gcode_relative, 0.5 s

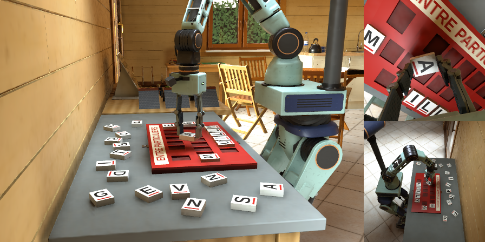R 391 133 66, -1 -1 -100, 82 -58 0, 53. Base. Camera 550 1231 359, -12 -97 -23, -99 12 0

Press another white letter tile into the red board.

G91 G1 X37.0 Y91.1 Z-4.7 A0.1 B0.0 C33.3 S43.9
